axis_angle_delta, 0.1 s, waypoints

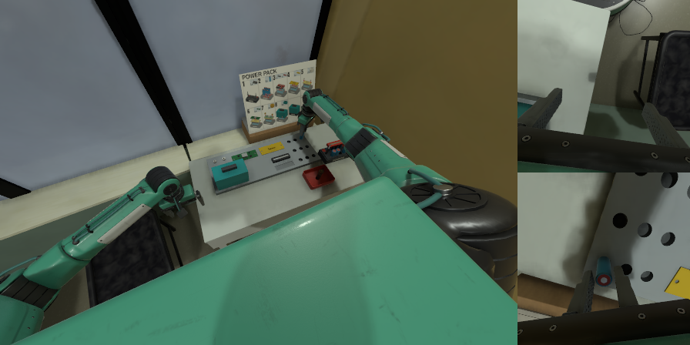R 684 -555 812, 0 0 -100, -46 89 0, 28. L 473 122 845, 0 0 -100, 0 100 0, 110. Base. Camera 120 -30 1494, 50 -23 -83, -41 -91 0

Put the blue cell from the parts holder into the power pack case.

right position: -0.1 0.0 0.1; rotation: -0.67 -0.72 0.18 0.2; gripper: 0.0
left position: 0.0 0.1 0.0; rotation: -0.68 -0.73 0.05 0.1
base: 0.0 0.0 0.0
